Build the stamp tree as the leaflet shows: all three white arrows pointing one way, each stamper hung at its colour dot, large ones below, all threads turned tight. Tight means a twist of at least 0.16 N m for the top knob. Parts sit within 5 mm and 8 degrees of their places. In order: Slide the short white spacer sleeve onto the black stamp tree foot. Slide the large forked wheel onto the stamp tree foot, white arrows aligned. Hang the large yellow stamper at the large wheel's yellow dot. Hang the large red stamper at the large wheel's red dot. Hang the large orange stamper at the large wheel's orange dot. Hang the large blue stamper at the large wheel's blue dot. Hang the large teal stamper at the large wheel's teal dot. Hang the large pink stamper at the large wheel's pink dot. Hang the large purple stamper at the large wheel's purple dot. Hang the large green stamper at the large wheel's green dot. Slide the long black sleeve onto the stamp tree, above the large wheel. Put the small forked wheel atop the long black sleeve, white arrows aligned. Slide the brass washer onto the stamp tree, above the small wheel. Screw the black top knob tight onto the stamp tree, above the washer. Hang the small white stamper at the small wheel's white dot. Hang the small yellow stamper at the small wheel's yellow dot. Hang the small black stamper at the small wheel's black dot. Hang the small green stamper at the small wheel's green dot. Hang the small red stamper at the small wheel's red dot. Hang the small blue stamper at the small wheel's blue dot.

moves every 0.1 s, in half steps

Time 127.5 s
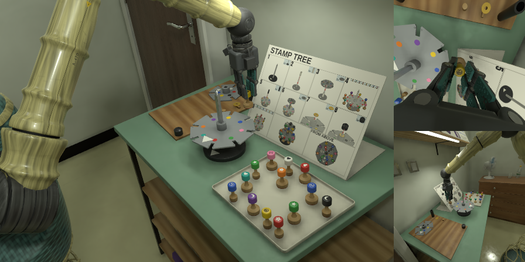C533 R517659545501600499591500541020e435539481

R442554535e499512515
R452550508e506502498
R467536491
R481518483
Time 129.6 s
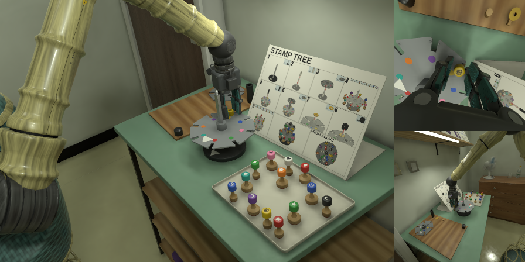C533 R502671539501600500591499541036e433536478

hold
hold
R500486500
R499470498500500500504
R504462492
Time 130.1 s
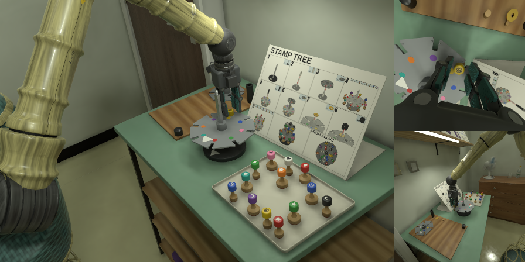C533 R502668539501600500591499541038e433535477

R510464481e490482484
R526480461
R539496444
R552504426
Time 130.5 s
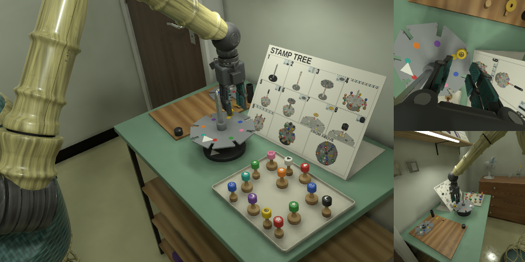C533 R507664531501600500591499541040e434531472

R558504418
R557504414e540494458
R559504415e537496459
R557506416
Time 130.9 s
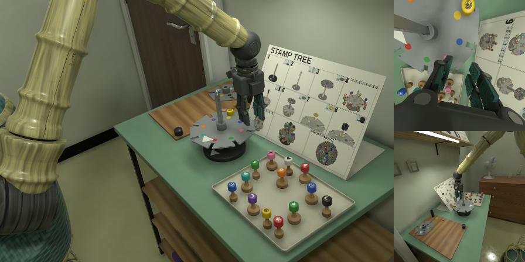C533 R518665514500600500591499541040e444530461

R557506416
R558506413
R559504415e540502456
R557504416e538504459
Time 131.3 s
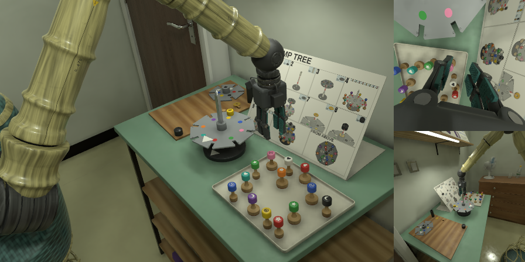C533 R533666493500600500591500541040e453529450

R557506416e540504456
R557508416e541508454
R554512419e540512456
R545518435
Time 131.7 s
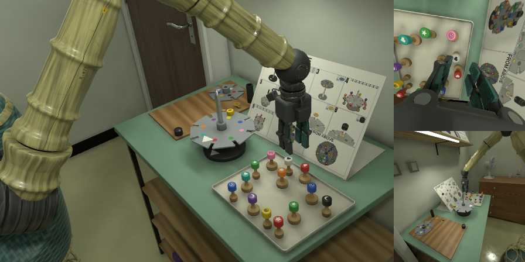C533 R545668474500600500591500541040e462531439

R533524454
R515524478
R504516494
R498506501
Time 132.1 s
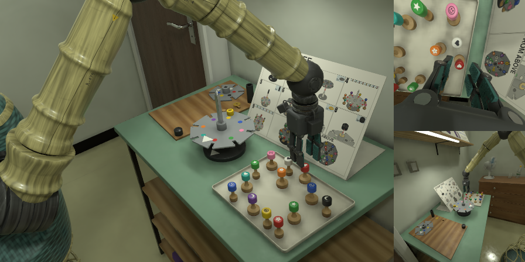C533 R549673468500600500591500541040e467534436

hold
R498500501
hold
hold
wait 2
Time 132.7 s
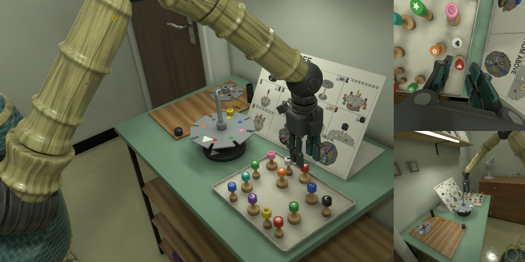C533 R549674468501600500591500541040e467534436

R500508500
R500520500
R500530500
R500532500
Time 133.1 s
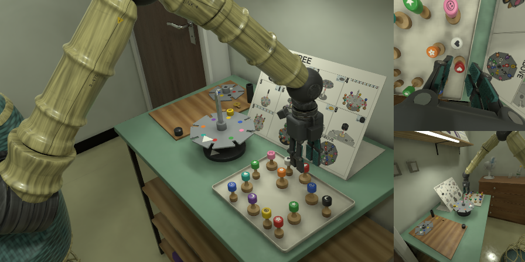C533 R549678468500600500591500541040e469536437

R498522501
R498512501
R498506501
hold
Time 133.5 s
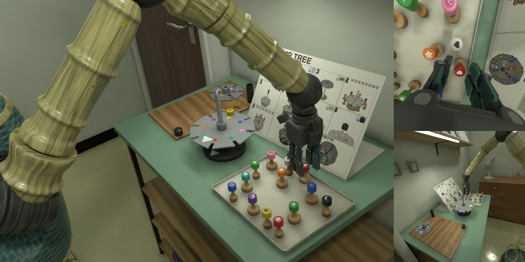C533 R549681468501600500591500541040e471537438

hold
R500498500500500500460
hold
hold
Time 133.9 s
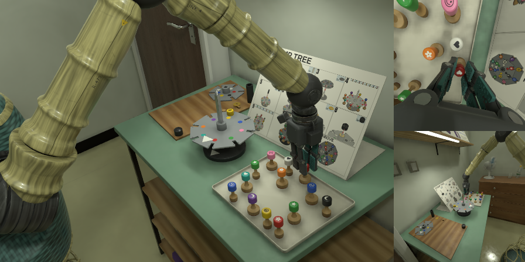C533 R549681468500600500591500541020e471537438

hold
hold
hold
R500484500
R498466501
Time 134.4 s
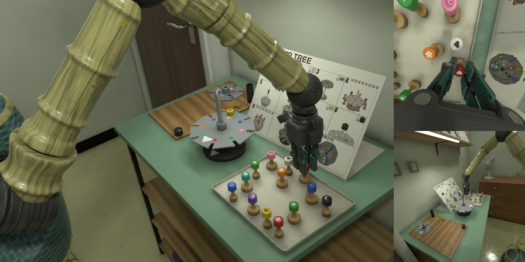C533 R549680468500600500591500541020e470537437

R490444501500502500500e467472497
R479430501500506500500e453462498
R456436503498512501500
R432450505498518501500
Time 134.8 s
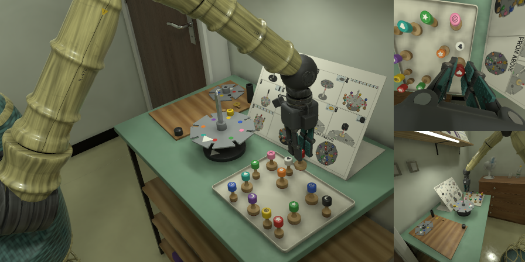C533 R544667468501600500593500537020e461529437

R415466511500522500500
R402476518501526502500
R397488522499528503500
R399498527499526503500e420476543
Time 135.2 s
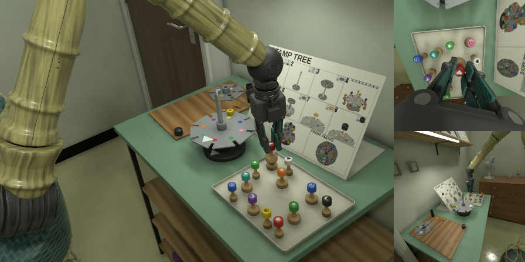C533 R524662472501600500598499518020e443520442

R399506532500526500500
R399512532500526500500
R401514533501524502500
R402518535501524502500
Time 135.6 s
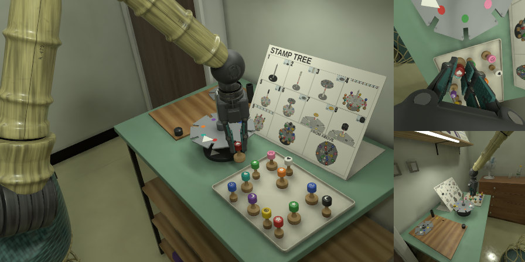C533 R502664479501600500600499499020e427517451

R405520536501524502500e432498543
R413520535501522502500e438502541
R435520533501518502500e460506531
R462518530501512502500
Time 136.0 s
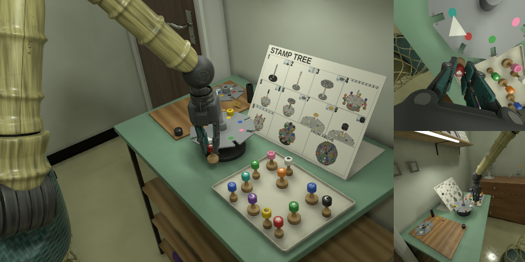C533 R484668487501600499598499482020e413517460

R487512524
R500504517
hold
hold
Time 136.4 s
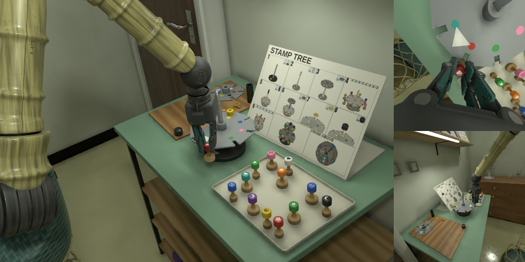C533 R483670491500600500598500480020e413519463

R501500502
hold
hold
hold
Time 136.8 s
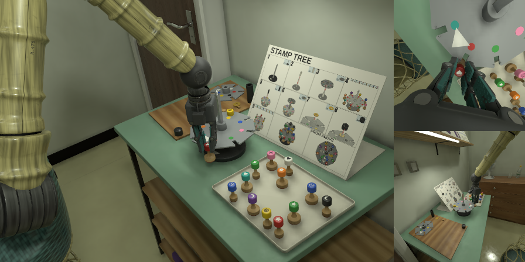C533 R483670491500600500598500480020e413519463

R503498508
R507498519
R510500528
R511500530
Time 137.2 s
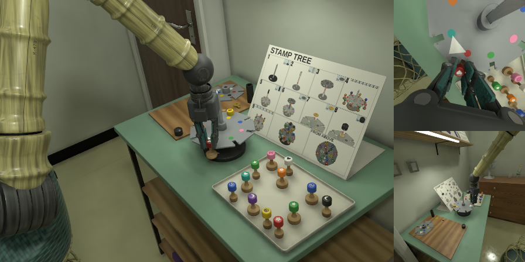C533 R485670495500600500598500480020e414520465

R509500525
R506502517
R503506509
R501508502500500500516
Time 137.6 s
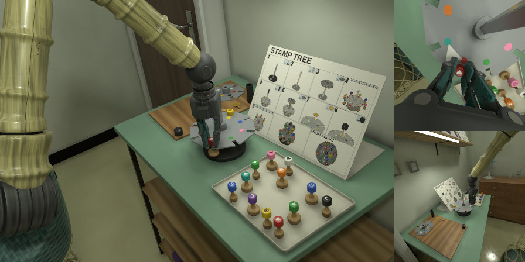C533 R486671498500600500598500480020e415522467

R500506500
hold
hold
hold
hold
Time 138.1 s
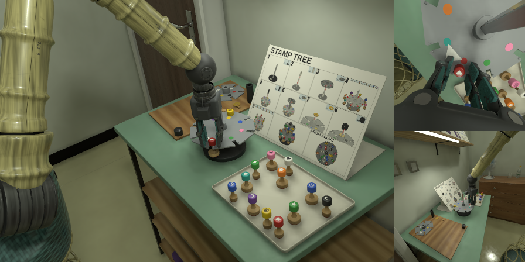C533 R486671498500600500598500480036e415522467

R500482500
R502466499500500500504
R508462493e483488487
R522470484e495492487
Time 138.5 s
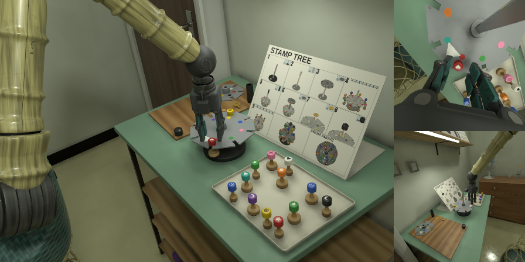C533 R487665497500600500598500480040e412520465

R548486468e527496482
R569500454e557502480
R584508445e570506477
R589510439e574510476
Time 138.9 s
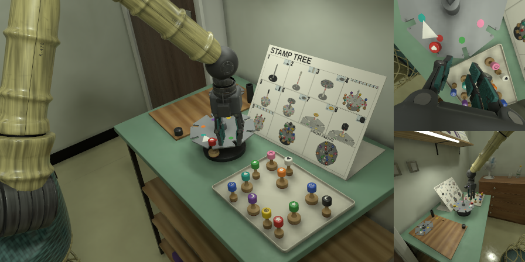C533 R503665487500600500598500480040e423520460

R591510438e574512474
R592510438e573516472
R593510439e570518471
R587512441e569520473
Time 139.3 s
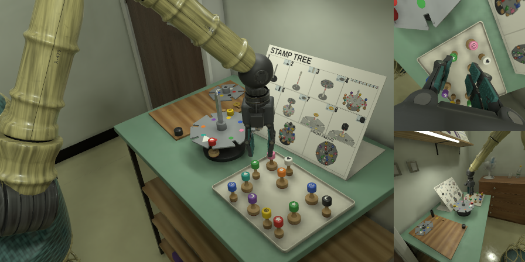C533 R523667473499600500598501480040e440523453

R574520451e563520480
R556528461e555522487
R531526479e534518494
R507520495e513510502
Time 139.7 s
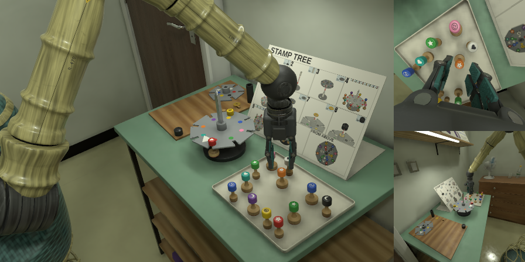C533 R533673465499600500598501480040e452528449

R499508503e504504505
Re499500504
hold
hold
R498500501
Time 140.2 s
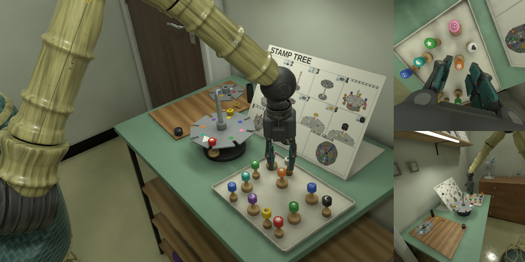C533 R533673466500600499598500480040e452528450

hold
hold
R500510500
R498520501
R498528501
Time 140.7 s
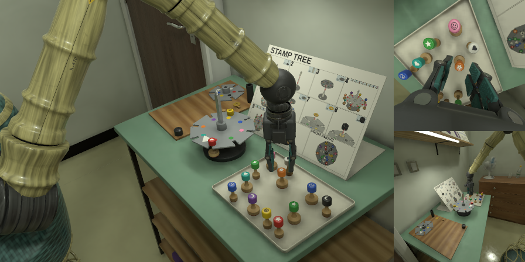C533 R533676466500600499598500480040e453529450

R500530500
R500524500
R500514500
hold
